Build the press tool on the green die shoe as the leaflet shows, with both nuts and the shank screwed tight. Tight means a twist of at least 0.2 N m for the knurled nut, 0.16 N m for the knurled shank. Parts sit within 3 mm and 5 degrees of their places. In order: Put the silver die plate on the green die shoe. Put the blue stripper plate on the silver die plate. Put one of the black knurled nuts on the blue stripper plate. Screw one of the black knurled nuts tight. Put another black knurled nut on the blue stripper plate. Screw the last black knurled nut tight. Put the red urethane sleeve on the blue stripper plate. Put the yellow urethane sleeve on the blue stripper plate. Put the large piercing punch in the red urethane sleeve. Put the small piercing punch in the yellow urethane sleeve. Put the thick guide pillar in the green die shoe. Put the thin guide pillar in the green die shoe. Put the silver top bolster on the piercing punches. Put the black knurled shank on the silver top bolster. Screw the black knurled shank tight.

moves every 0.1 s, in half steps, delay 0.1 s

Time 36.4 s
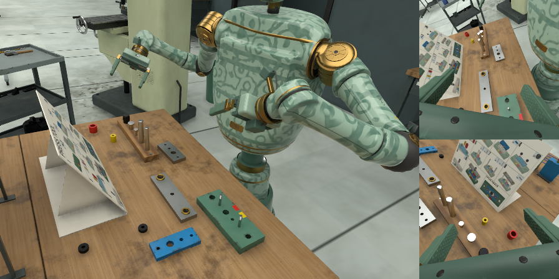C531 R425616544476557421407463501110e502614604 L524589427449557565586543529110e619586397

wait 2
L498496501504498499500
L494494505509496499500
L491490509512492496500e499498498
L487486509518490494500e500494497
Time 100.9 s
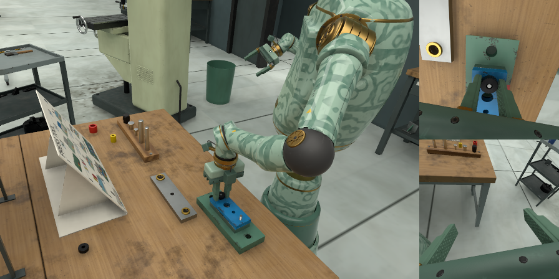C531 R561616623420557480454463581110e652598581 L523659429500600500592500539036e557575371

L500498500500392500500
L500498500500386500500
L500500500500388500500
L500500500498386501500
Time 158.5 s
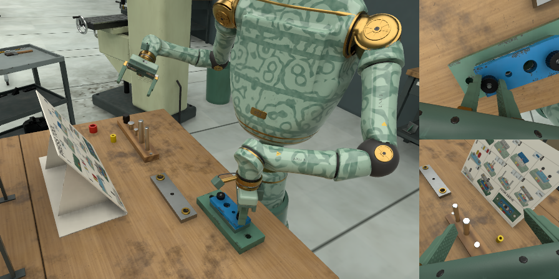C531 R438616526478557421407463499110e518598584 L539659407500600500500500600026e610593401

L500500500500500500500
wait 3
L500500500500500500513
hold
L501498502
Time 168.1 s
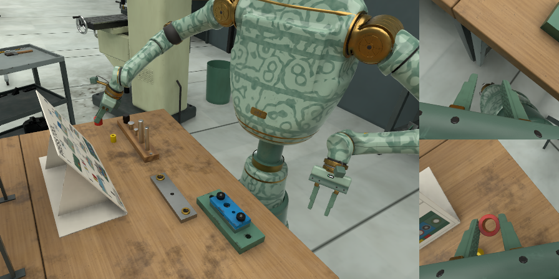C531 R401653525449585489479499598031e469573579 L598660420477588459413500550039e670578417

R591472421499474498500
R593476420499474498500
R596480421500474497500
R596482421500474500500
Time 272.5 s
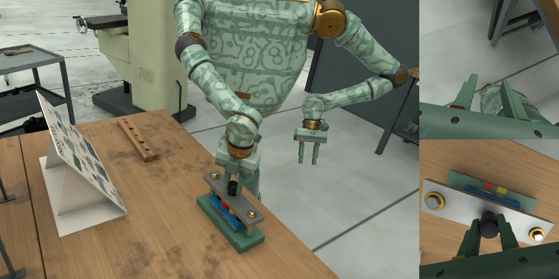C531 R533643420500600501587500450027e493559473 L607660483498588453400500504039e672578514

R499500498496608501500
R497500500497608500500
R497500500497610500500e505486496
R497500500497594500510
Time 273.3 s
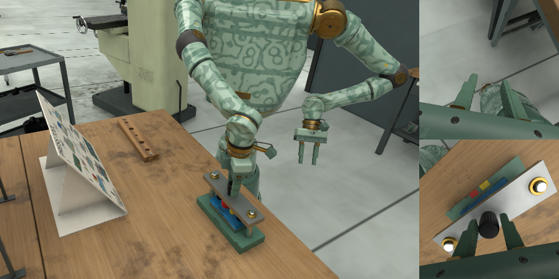C531 R533643420500600500527500404036e494557473 L607660483498588453400500504039e672578514

R500500500503392500500e500506503
R498500501501390502500
R501500502501390502500
R500500500503392500500
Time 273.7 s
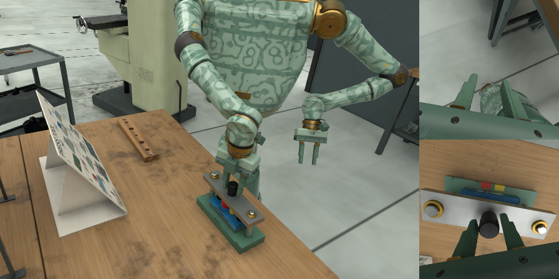C531 R533643420500600499590500456036e493559473 L607660483498588453400500504039e672578514

R500500500503392500500
R501500502501392502500e498502501
R500500503501392502500
R500498500501390502500
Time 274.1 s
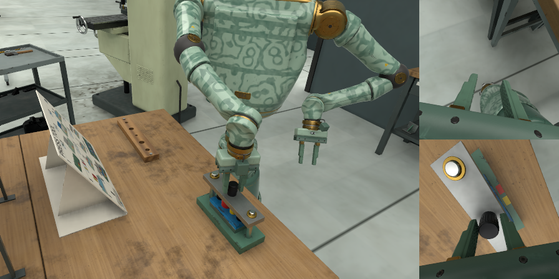C531 R533643420500600500594500535036e493561474 L607660483498588453400500504039e672578514

R500500500503390500500
R500500500503392500500
R500500500500392500500e498502501
R498500501500390500500
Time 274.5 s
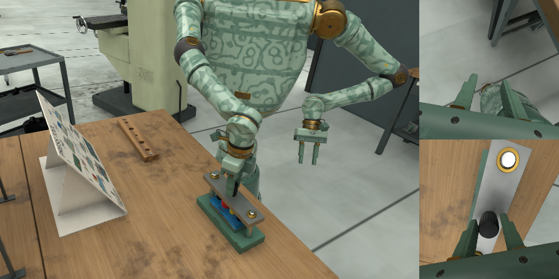C531 R533643420501600501537499593036e493563474 L607660483498588453400500504039e672578514

R498498501501392502500
R501500502501392502500
R500500500501392502500
R500500500501390502500e500500500
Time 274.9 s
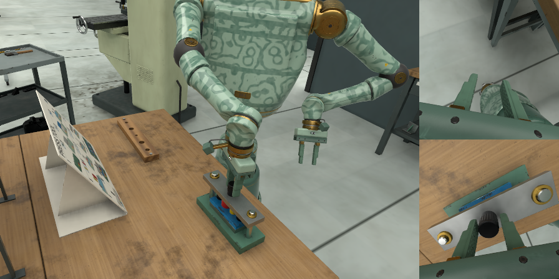C531 R533643420500600500456500590036e492564475 L607660483498588453400500504039e672578514

R498498501501390502500
R500498500501392502500
R500500500503392500500
R501500502503392500500
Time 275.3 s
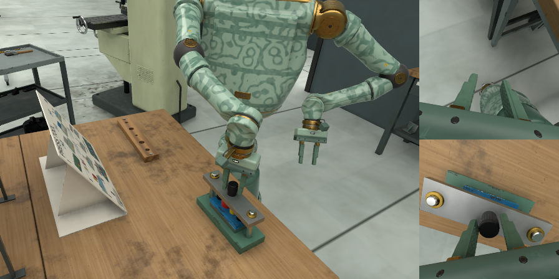C531 R533643420499600500404499528036e492564475 L607660483498588453400500504039e672578514

R500500500501392502500
R500500500500406500464e497498500
R498500501500484500500
R498498501499568498500
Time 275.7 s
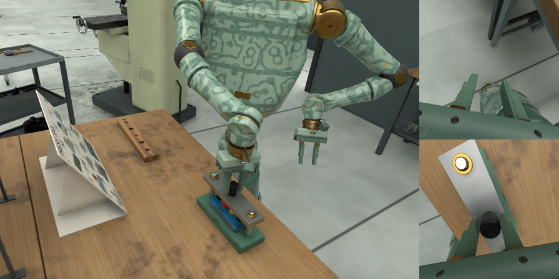C531 R533643420499600500408499461027e493566475 L607660483498588453400500504039e672578514

R500500500499606498500
R500500500499614498500
R500500500497614500500e499492496
R500500500497612500500
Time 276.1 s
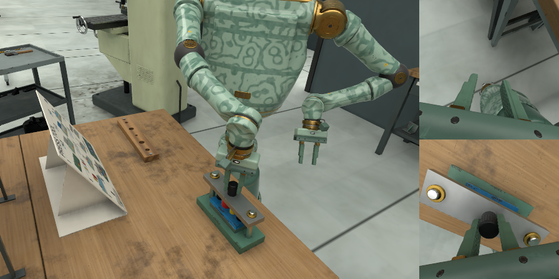C531 R533643420500600501407500537027e493565475 L607660483498588453400500504039e672578514

R500500500497612500500
R500500500497612500500
R500500500497612500500
R500500500497614500500e500490497
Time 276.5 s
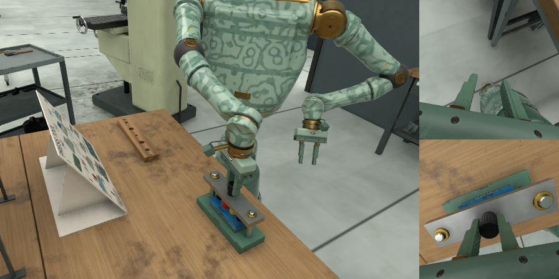C531 R533643420500600501466499594027e493564475 L607660483498588453400500504039e672578514

R500500500497612500500
R500500500497612500500
R500500500497612500500
R500500500496612498500e498490497
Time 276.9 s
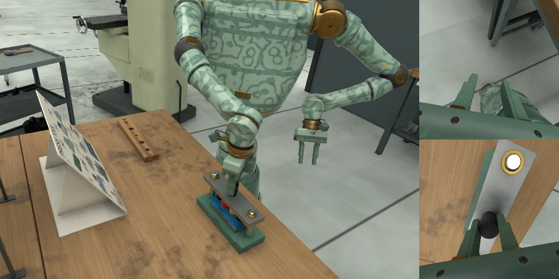C531 R533643420500600501549500587027e493563474 L607660483498588453400500504039e672578514

R500500500496614498500
R499500498499612498500
R499500498499612498500
R500500500497614500500e498488497
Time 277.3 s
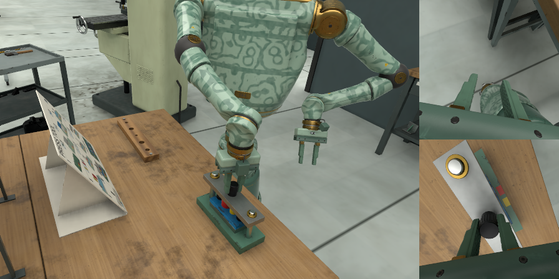C531 R533643420501600501598499520027e493561474 L607660483498588453400500504039e672578514

R500498500496612501500
R499498498497612500500
R499498498497612500500
R499498498497608500500e503488498
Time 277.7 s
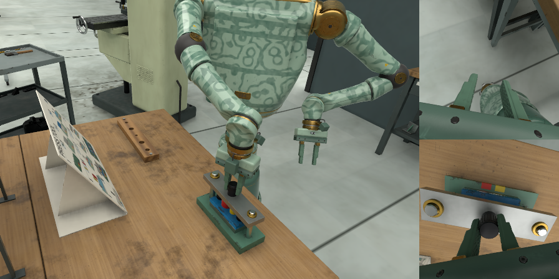C531 R533643420500600500579500439027e493560473 L607660483498588453400500504039e672578514

R497498500497590500500
R497498500498568501500
R500500500497546500500
R500500500499530498500
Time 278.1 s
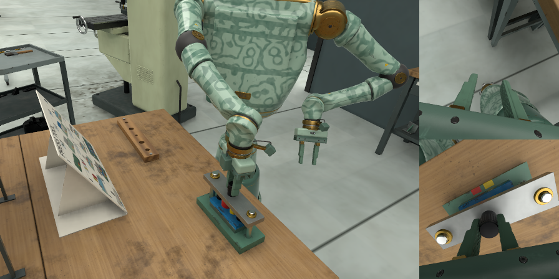C531 R533643420499600500532500405027e494558473 L607660483498588453400500504039e672578514

R500500500499520498500
hold
hold
hold
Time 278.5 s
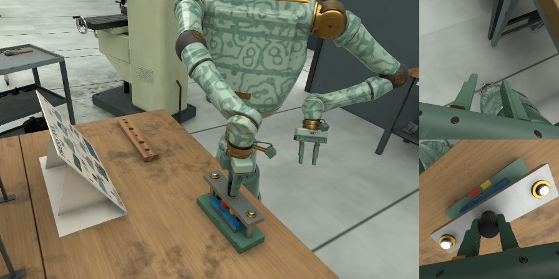C531 R533643420500600500523500403027e494558473 L607660483498588453400500504039e672578514

R503500500500498500500
R504500499500496500500
hold
R503500500499498498513
hold
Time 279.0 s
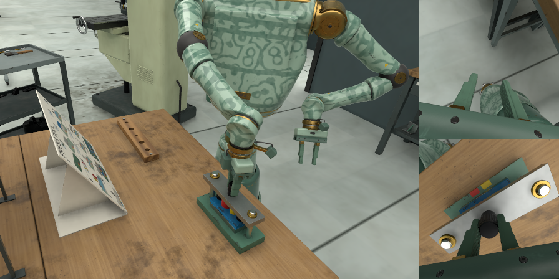C531 R533643420499600500524500403027e495558473 L607660483498588453400500504039e672578514

hold
R500498500
R500496500
R497482500500502500500
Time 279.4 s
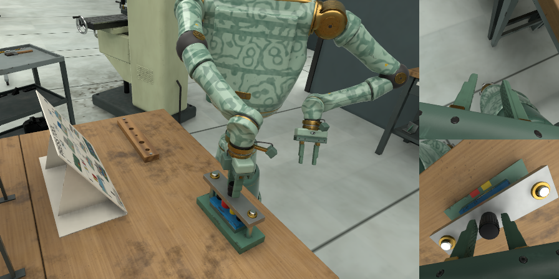C531 R534643420500600500525500403040e494558473 L607660483498588453400500504039e672578514

R496464501500504500500
R497452502501504494500
R502446503504502485500e461460491
R507434502508500470500
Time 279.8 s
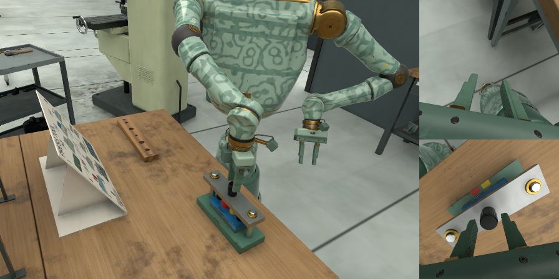C531 R533637420501600500523499403040e490553472 L607660483498588453400500504039e672578514

R510420503511500460500
R511420505511500457500
R509432506510500463500
R507448502507500472500
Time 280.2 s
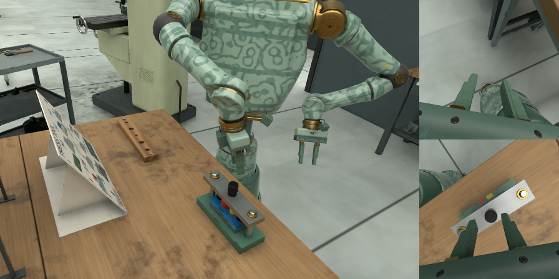C531 R535621420527596505523499403040e477546471 L607660483498588453400500504039e672578514

R506466501506500481500
R504484502
R500496500502500496500
hold
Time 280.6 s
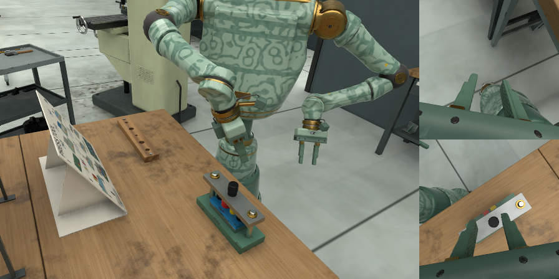C531 R536613421540591509523500403040e471546472 L607660483498588453400500504039e672578514

hold
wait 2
R500500503
R501500504
hold
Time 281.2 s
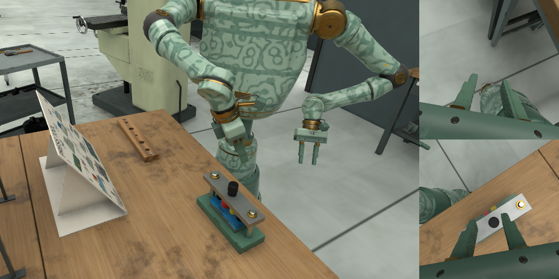C531 R536613421541591510523500403040e471546472 L607660483498588453400500504039e672578514

hold
R500500500
hold
hold
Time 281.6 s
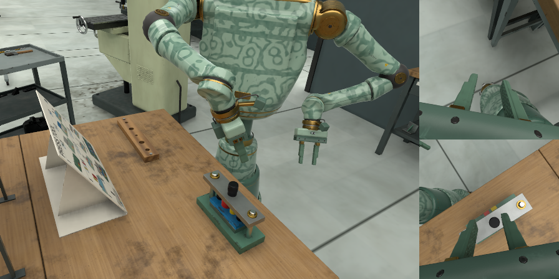C531 R536613421541591510523500403040e471546472 L607660483498588453400500504039e672578514

hold
hold
hold
hold
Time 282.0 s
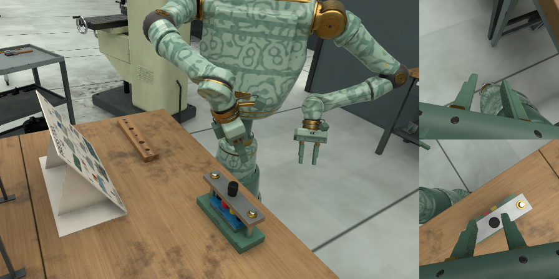C531 R536613421541591510523500403040e471546472 L607660483498588453400500504039e672578514

done
